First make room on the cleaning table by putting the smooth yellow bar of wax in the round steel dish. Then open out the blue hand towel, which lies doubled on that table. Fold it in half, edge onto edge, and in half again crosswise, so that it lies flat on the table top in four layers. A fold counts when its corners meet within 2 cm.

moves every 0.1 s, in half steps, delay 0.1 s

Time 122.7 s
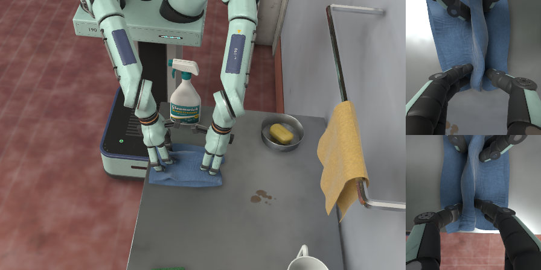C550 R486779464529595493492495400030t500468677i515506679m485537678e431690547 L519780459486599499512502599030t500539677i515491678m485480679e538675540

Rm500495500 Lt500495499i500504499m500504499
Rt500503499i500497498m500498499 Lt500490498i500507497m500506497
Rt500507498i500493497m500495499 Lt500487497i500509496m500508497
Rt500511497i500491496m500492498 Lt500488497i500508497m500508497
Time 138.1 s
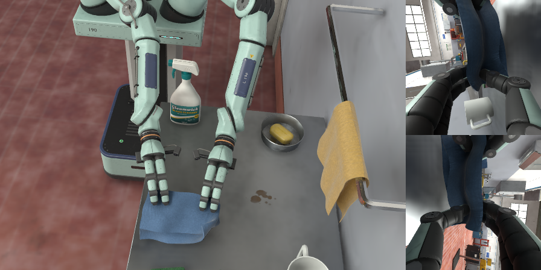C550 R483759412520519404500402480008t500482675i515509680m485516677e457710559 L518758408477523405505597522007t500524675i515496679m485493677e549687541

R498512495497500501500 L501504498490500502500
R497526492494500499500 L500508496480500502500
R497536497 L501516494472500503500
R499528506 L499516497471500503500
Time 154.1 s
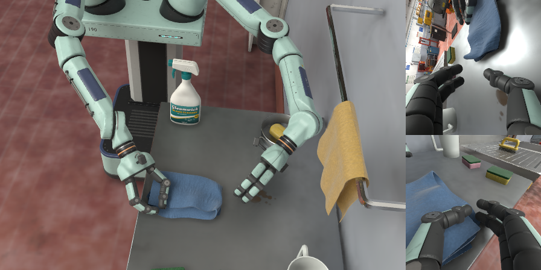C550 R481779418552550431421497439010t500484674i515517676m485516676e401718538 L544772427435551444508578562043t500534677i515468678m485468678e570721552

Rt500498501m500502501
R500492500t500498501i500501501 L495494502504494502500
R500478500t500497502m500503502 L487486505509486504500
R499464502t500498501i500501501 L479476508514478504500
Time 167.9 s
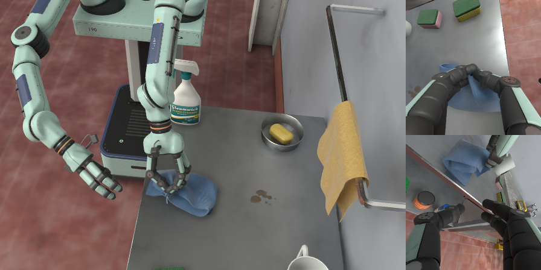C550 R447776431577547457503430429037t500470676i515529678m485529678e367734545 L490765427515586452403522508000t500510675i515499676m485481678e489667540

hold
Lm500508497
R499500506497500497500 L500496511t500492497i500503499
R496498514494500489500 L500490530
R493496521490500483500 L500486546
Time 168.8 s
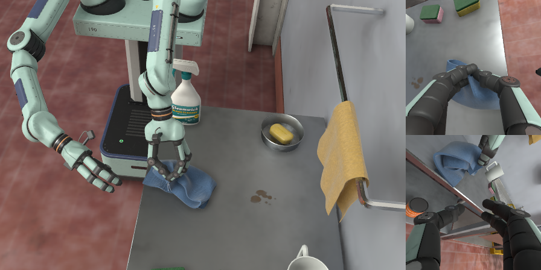C550 R446774436583529453491424436037t500470676i515529678m485529678e358747553 L490762439515586452403522508000t500510675i515500676m485481678e487653548

hold
hold
hold
hold
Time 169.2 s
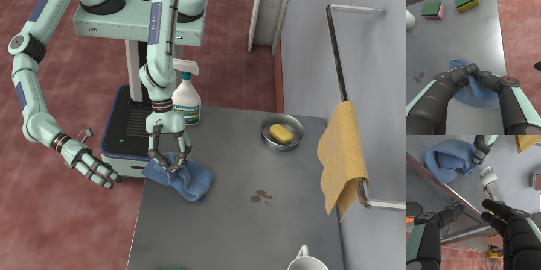C550 R446774437584524452487422438037t500470676i515529678m485529678e357750554 L490761442515586452403522508000t500510675i515500676m485481678e487652549

L499498502
hold
hold
R500500500503500497500t500499500i500501500m500501500
R501500498521502487500t500496500i500505500m500504500
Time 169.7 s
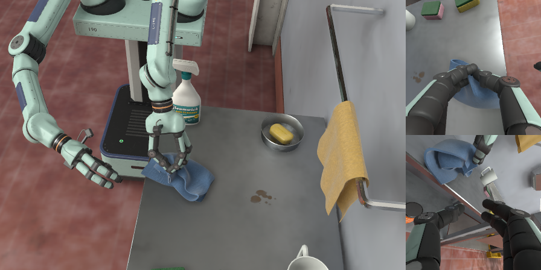C550 R446774437584524452487423438037t500470676i515529678m485529678e358750554 L490761442515586452403522508000t500510675i515500676m485481678e487652549

R502502494539506475500t500492500i500508500m500508500
R503502493553508468500t500490500i500510500m500510500
R507504494557508464500t500489500i500511500m500511500
R505502493560508462500t500489500i500512500m500512500
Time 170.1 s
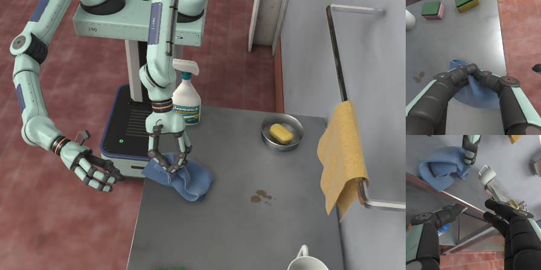C550 R446774437587522455472448420054t500461676i515537678m485537678e361748552 L490761442515586452403522508000t500510675i515500676m485481678e487652549

R505504493560508462500t500488500i500512500m500512500e532502492
R505502493560510462500t500488500i500512500m500512500
R506504496560510462500t500488500i500512500m500512500
R504504495560510462500t500489500i500511500m500511500
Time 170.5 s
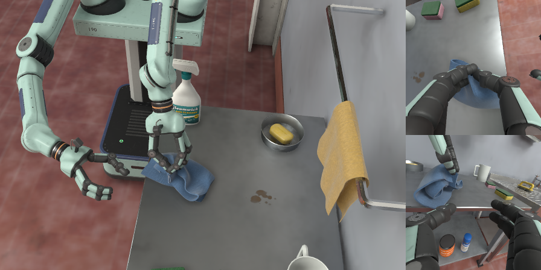C550 R448775435589516458458495409082t500447676i515551678m485551678e367748550 L490761442515586452403522508000t500510675i515500676m485481678e487652549

R505504493560508462500
R507504494560508462500
R505502493560510462500
R505504493560510462500
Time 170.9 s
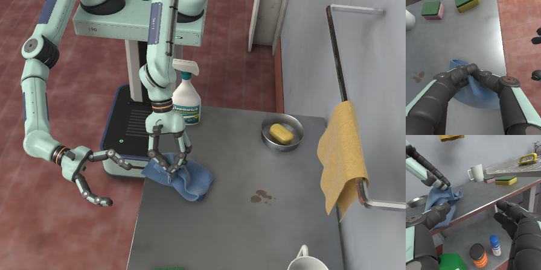C550 R448775434590511459458539418099t500439676i515560678m485560678e371748549 L490761442515586452403522508000t500510675i515500676m485481678e487652549

R505504493560510462500
R506504496560508462500
R506502496560508462500
R504502495560510462500e501518507
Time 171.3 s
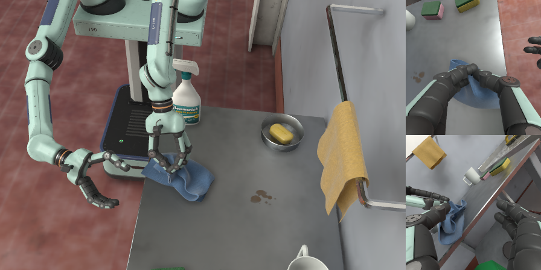C550 R450776433590504456472583452099t500438676i515560678m485560678e375749548 L490761442515586452403522508000t500510675i515500676m485481678e487652549

R507504494557510464500
R504504495554510465500
R504502495548508469500
R501502498530504480500
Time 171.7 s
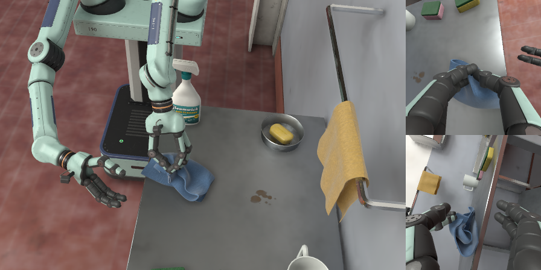C550 R451776432587500451495599491099t500438676i515560678m485560678e374753550 L490761442515586452403522508000t500510675i515500676m485481678e487652549

R502500501511502494500
hold
R500498500
hold
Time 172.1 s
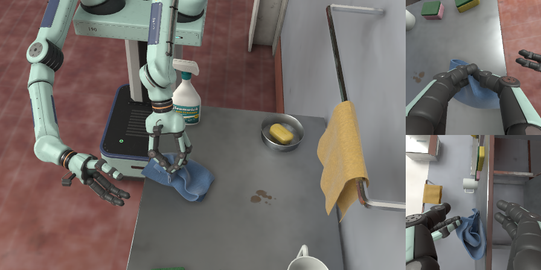C550 R451777431586500449500600500099t500438676i515560678m485560678e373753551 L490761442515586452403522508000t500510675i515500676m485481678e487652549

hold
Lt500493497m500508498
Lt500494498i500501499m500507498
R500500500 Lt500496498m500506498
Lt500496499i500500499m500505499
Lt500497499i500500501
Lm500504499
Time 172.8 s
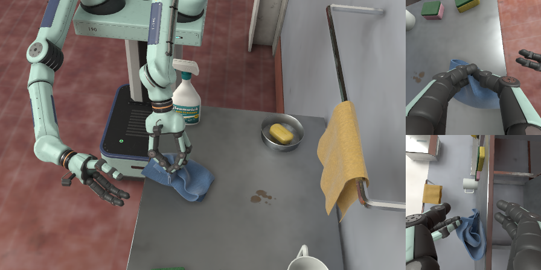C550 R451776431586500450500600500099t500438676i515560678m485560678e373753550 L490761442515586452403522508000t500510676i515499676m485480679e487652549

Lt500497499
hold
hold
hold
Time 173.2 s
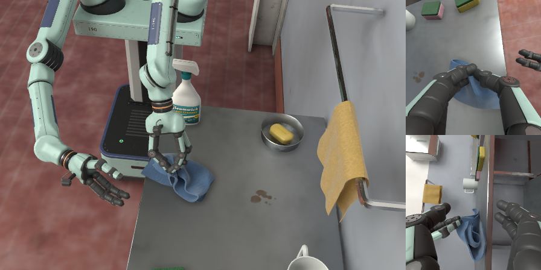C550 R451776431586500450500600500099t500438676i515560678m485560678e373753550 L490761442515586452403522508000t500511676i515499677m485480679e487652549

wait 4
R502502516504500506500
R504504532508500512500
R503506543510500517500
R504508552513498521500
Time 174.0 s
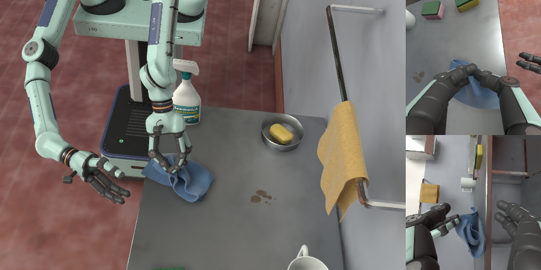C550 R451777435586507449494600504099t500438676i515560678m485560678e363752553 L490761442515586452403522508000t500511676i515499677m485480679e487652549

R507510560513498525500
R508510567516500529500e425424503
R509512571518500529500e439404495
R510512572518498529500e457384488
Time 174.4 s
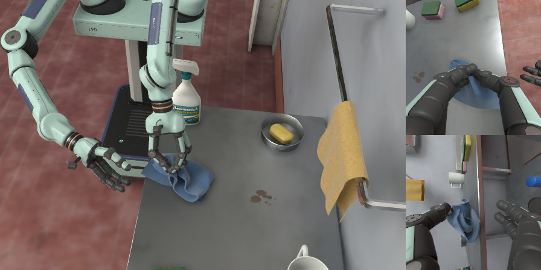C550 R453780448583527451477596514099t500438676i515560678m485560678e347738555 L490761442515586452403522508000t500511676i515499677m485480679e487652549

R509512571518498529500e477368482
R509512565518498529500e501360478
R510510559517498527500
R507506540512500518500
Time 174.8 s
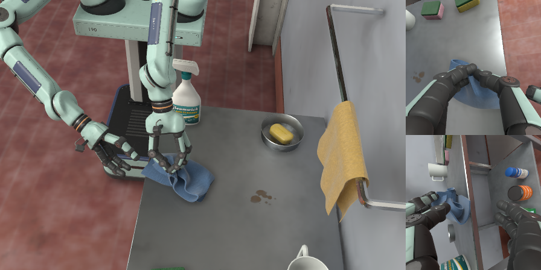C550 R454783462575549456458587524099t500438676i515560678m485560678e346711551 L490761442515586452403522508000t500511676i515499677m485480679e487651549

hold
R498500504
hold
hold
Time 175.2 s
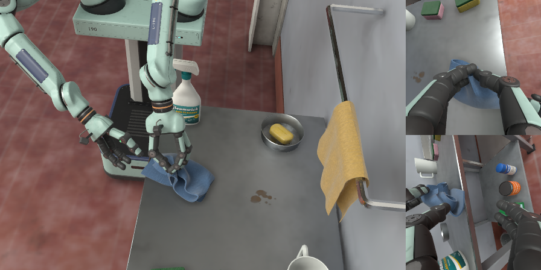C550 R455784466572554457453584528099t500438676i515560678m485560678e347705550 L490761442515586452403522508000t500511676i515499677m485480679e487652549

hold
hold
hold
R503500499
hold
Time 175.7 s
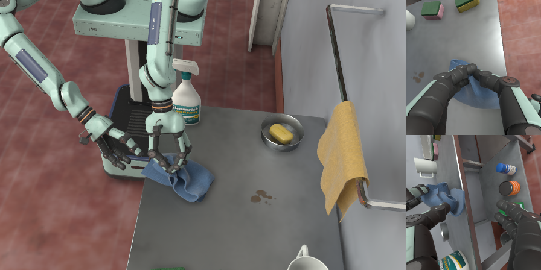C550 R455784466572554458453584528099t500438676i515560678m485560678e347705550 L490761442515586452403522508000t500511676i515499677m485480679e487651549

hold
hold
R504504486499490497500
R509510469498478495500
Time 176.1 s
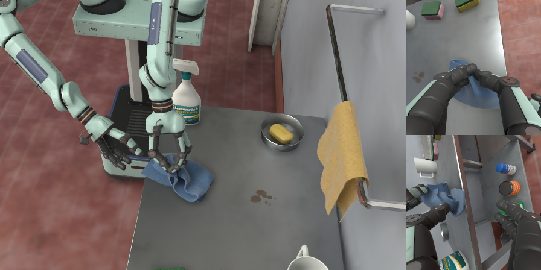C550 R456784465574554459453584526099t500438676i515560678m485560678e347708550 L490761442515586452403522508000t500511676i515499677m485480679e487651549

R507516459498474495500
R507514457498472495500
R509510463498474495500e558560481
R512510468499478493500e565544480
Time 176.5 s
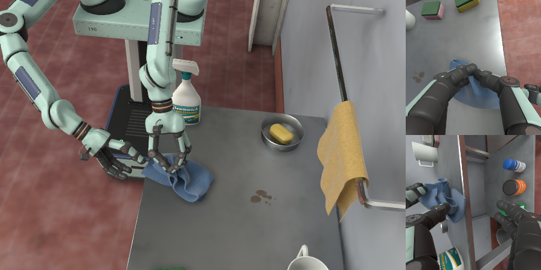C550 R457787457582551474452586516099t500438676i515560678m485560678e355726548 L490761442515586452403522508000t500511676i515499677m485480679e487652549

R511510470498480495500
R511510474498482495500
R518512484498486495500
R526514490498488495500
